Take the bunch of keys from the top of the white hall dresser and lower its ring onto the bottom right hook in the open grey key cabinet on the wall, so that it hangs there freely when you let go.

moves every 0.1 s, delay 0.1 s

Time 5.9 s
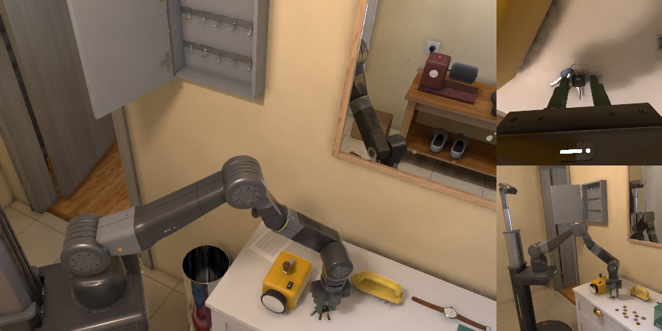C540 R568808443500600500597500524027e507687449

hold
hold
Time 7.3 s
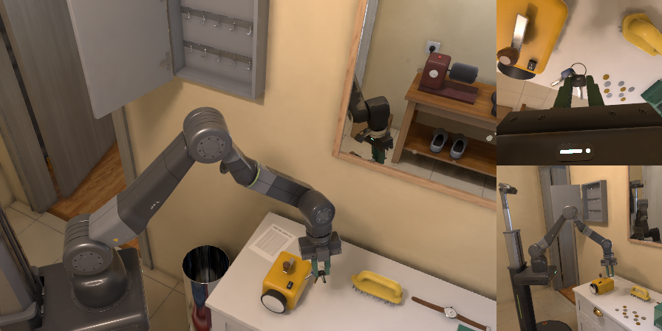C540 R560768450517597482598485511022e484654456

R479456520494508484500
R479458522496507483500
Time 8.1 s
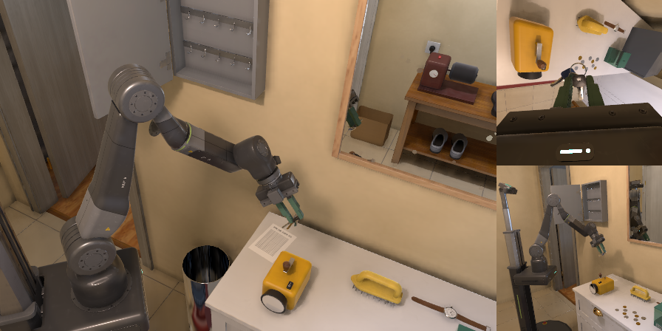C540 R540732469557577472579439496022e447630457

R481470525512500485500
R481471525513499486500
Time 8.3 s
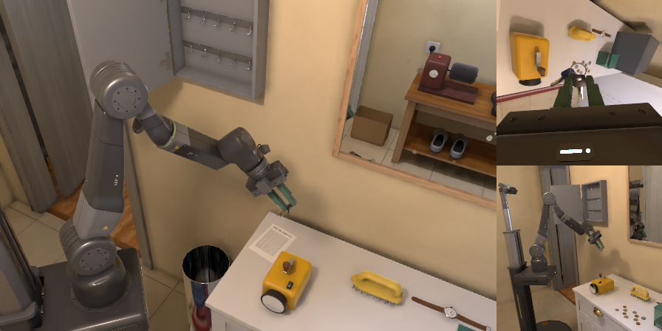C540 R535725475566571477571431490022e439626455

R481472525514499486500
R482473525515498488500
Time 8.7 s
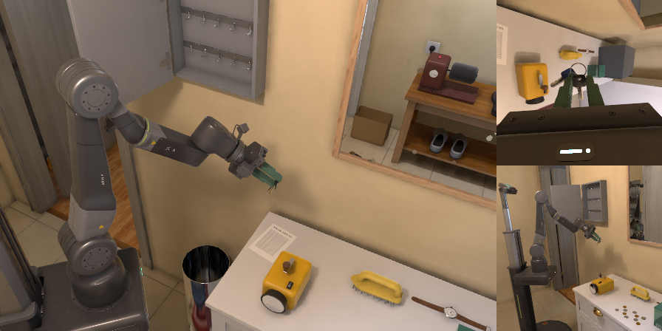C540 R526712486580560492557421476022e425622448

R482475526517496491500
R482475527517496492500
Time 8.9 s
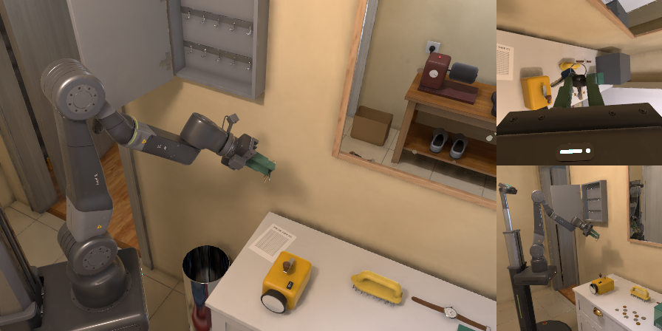C540 R521706491584554501551420468022e420621444

R482475527518495493500
R482475528518494493500
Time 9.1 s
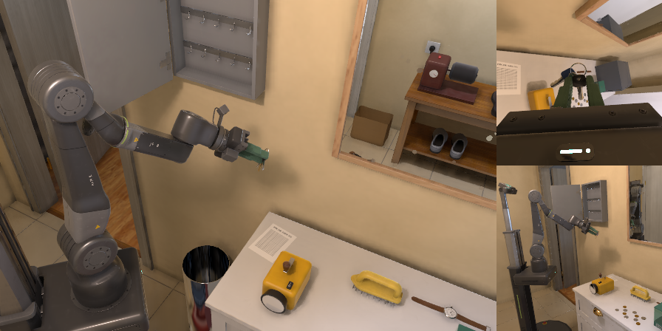C540 R517700497587549509548422460022e415621441

R482475529518494494500
R482475530519494496500
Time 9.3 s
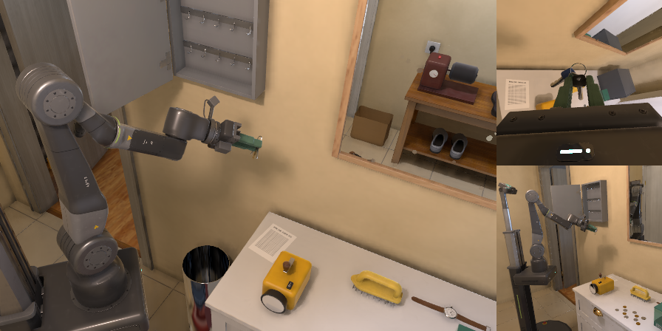C540 R512694503589542519546426452022e411620438

R483474531519493497500
R483474533518492497500
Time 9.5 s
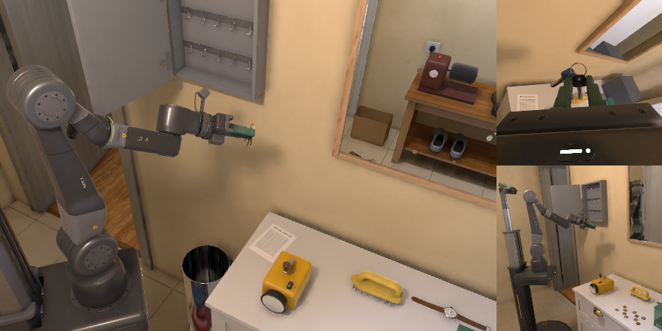C540 R507689510589537528546431444022e408620435

R483474535518491498500
R484473537518490499500
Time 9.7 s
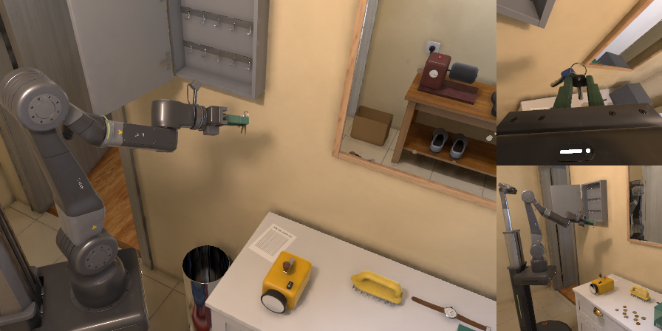C540 R503683517588531537548438438022e406620433

R486474538517490499500
R491478537514491500500
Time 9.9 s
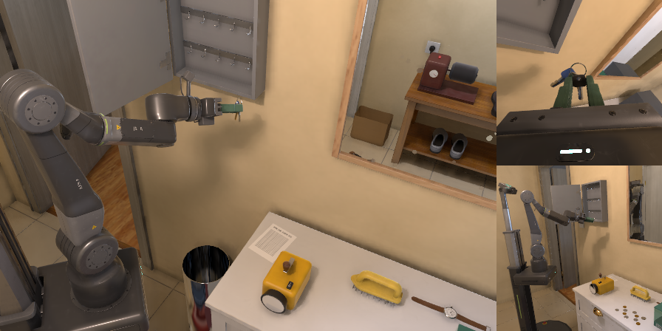C540 R498677524585525546552446434022e404620432

R497483533511493501500
R503489524508495500500
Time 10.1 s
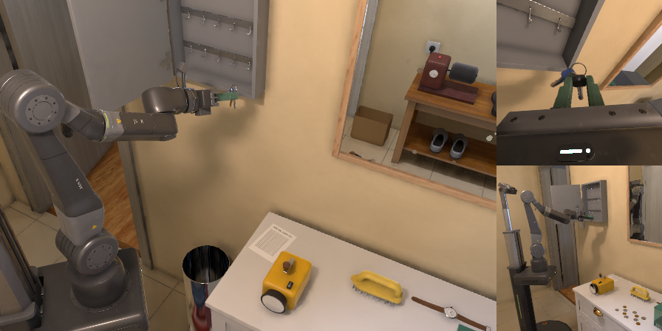C540 R495672533582520554556453432022e405620432

R507495516
R507499507502498500500
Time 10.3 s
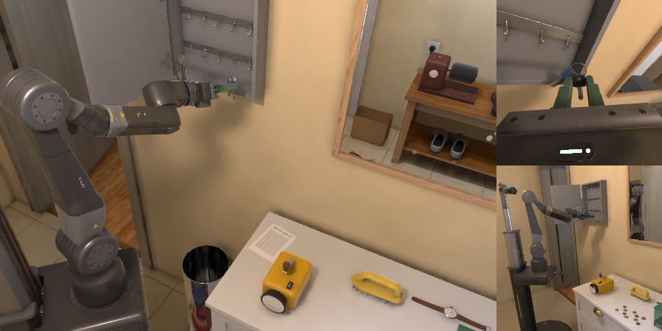C540 R494669539580517557559457431022e407620434

hold
R504501498
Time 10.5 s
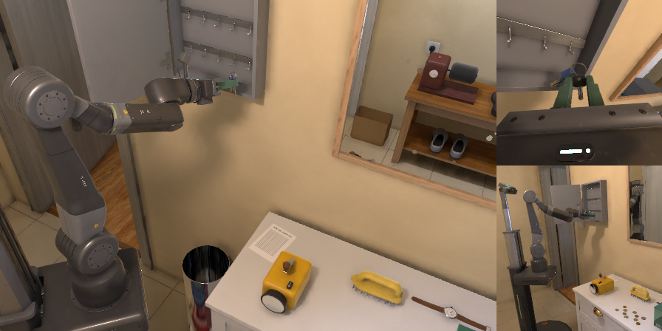C540 R495668541579517558559458432022e408620435

hold
R505502499
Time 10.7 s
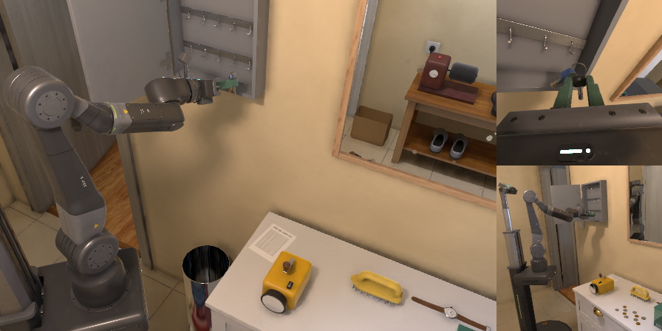C540 R495668541579517559560458432022e408620435

R509503504
R513503509
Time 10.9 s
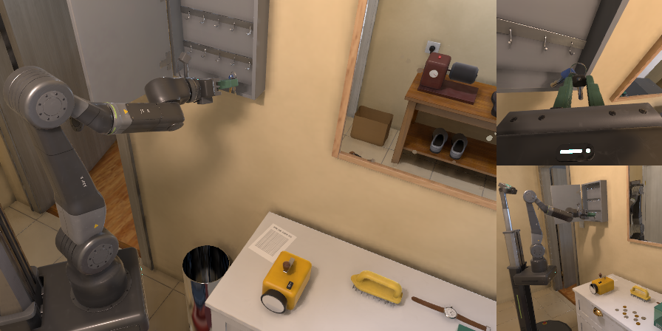C540 R495668541579517559560458432022e408620435

R515503513
R515502513
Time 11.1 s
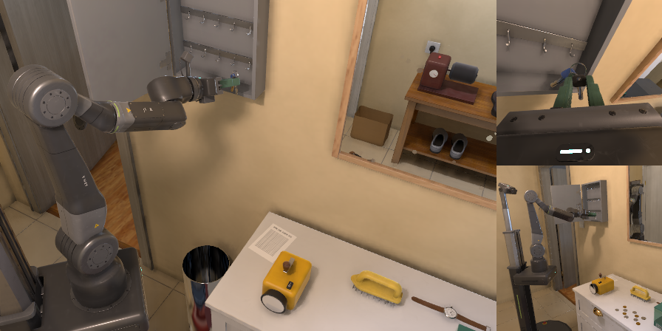C540 R497668543579517559560458432022e410620437

R514502512501500499500
R513503512
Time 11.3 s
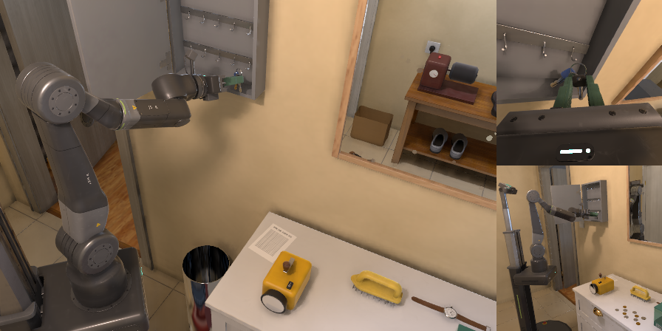C540 R499668546579517559560458432022e412620440

R511503511
R510504510
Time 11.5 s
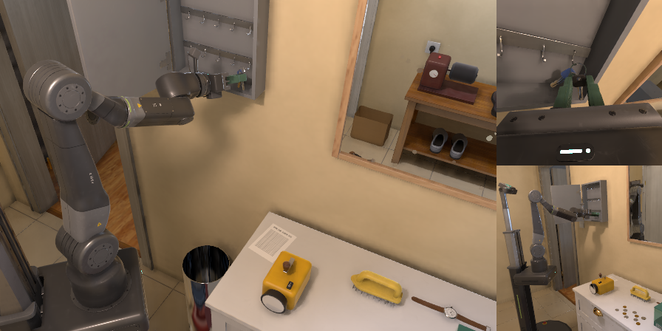C540 R502668549580516558559458431022e415621443

R508505508
R507506507
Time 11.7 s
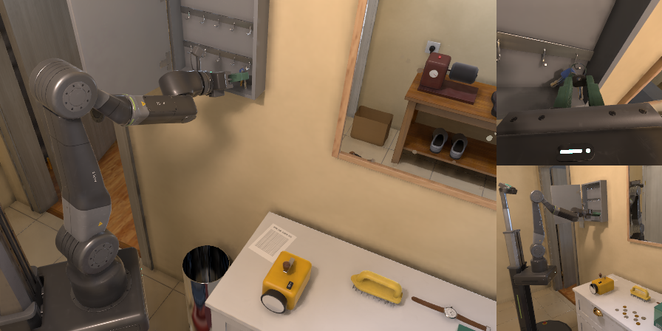C540 R503668552580516558559458431022e417621445

R506506504
R506507502
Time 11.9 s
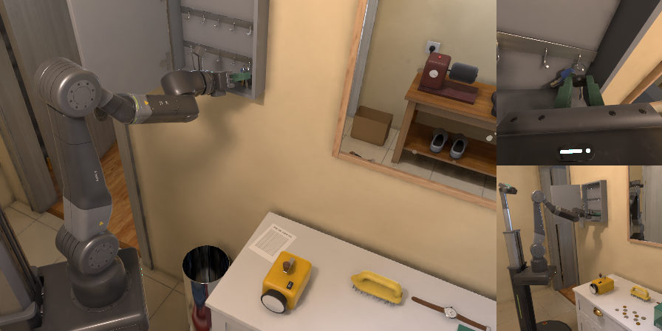C540 R504669554579516559559458431022e418621447

R505507500
R504506499
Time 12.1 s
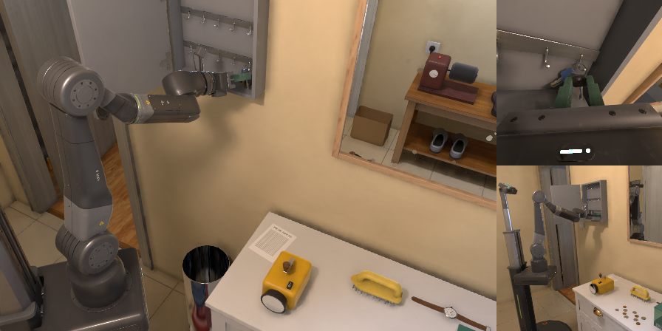C540 R504670555579516559559458431022e419622448

hold
hold
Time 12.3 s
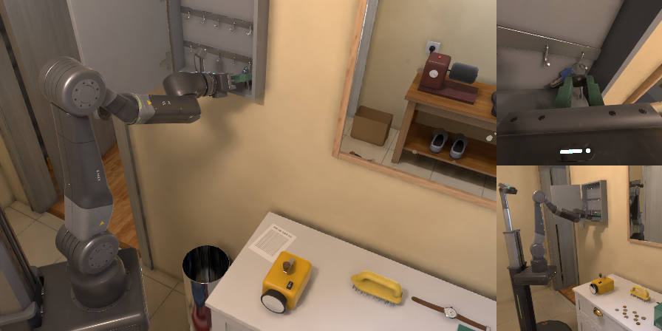C540 R505671555579516559559458431022e420622449

R502503499
hold
R502503499500499500510
R503503499500499500507
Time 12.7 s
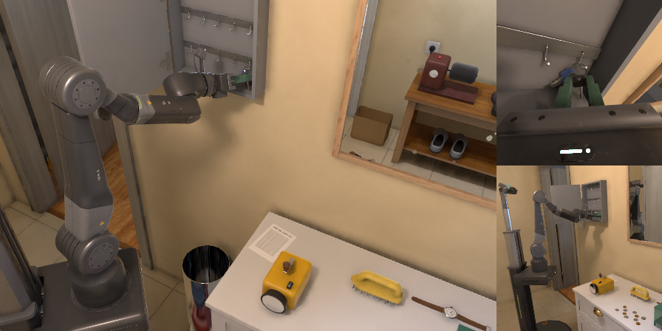C540 R505671555580516558559458431022e420622449

hold
hold
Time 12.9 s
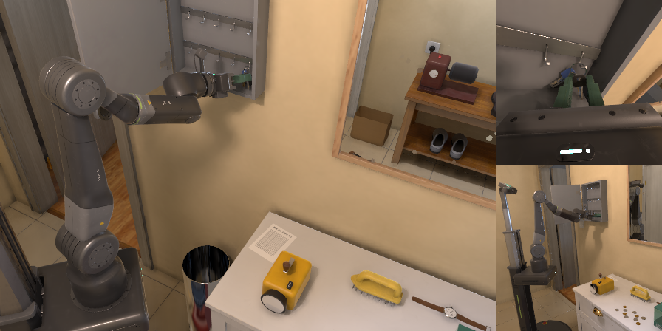C540 R505671555579516559559458431022e420622449

hold
hold
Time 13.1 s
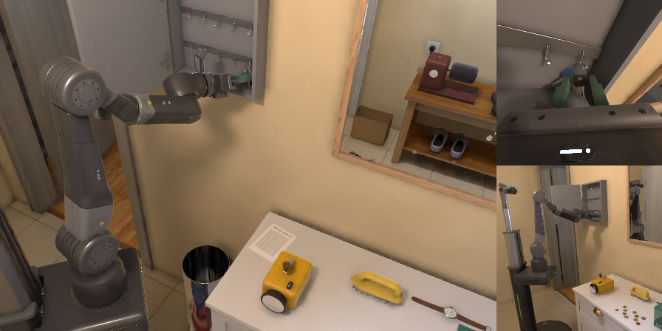C540 R505671555579516559559458431031e420622449

R502501497
R499501494
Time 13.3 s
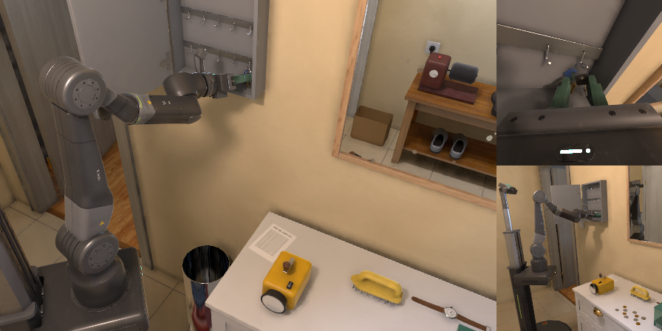C540 R505671555579516559559458432029e420622449

R494500491
R489499486
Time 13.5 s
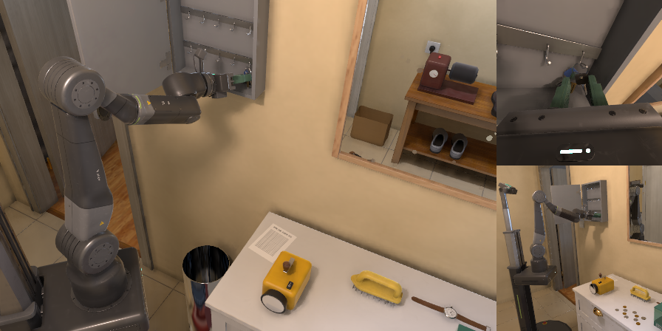C540 R504671554579516559559458432029e419622448

R485500481501500500509
R482500474
